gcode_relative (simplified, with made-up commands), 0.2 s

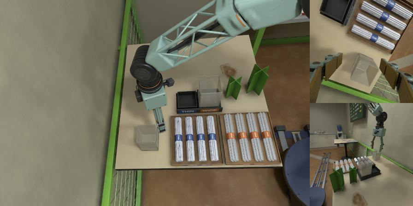R 972 -105 190, 2 6 -100, -29 95 5, 112. Camera 856 324 1070, 13 -49 -86, -99 -2 -13

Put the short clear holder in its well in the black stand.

G91 G1 X24.8 Y18.6 Z-6.0 A-1.3 B0.9 C-7.7 S111.7
